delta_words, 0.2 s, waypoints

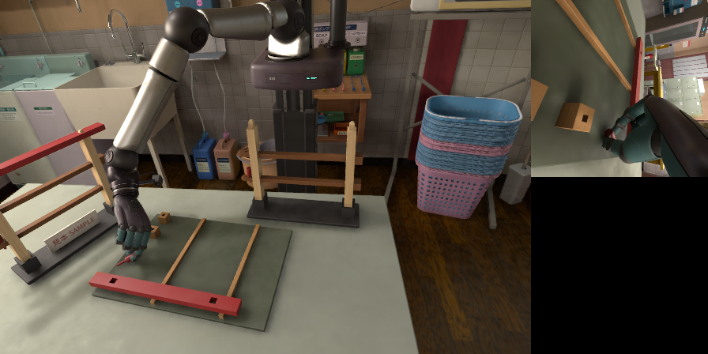R -375 561 551, -37 81 -45, 77 0 -64, 0, tips 25 35 126, 20 59 126, 5 36 72, -10 40 66, -21 39 60. Base. Camera 590, -4 55 83, 100 8 0

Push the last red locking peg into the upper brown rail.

R up 38 tipaway 0t498511497i501503500m500500500r500500500l500500500 B500500500
